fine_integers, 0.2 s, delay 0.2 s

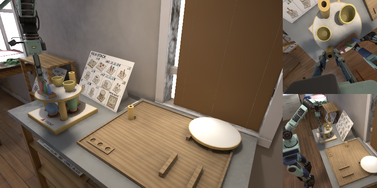R 439 364 219, -2 -1 -100, -38 -93 1, 29. Base. Camera 52 -542 539, 73 52 -44, 59 -81 2
43850,36433,21880,30745,-6021,-218,2906,0,0,0

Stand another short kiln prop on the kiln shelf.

43836,36429,21352,30740,-6022,-81,2023,-6,-20,0
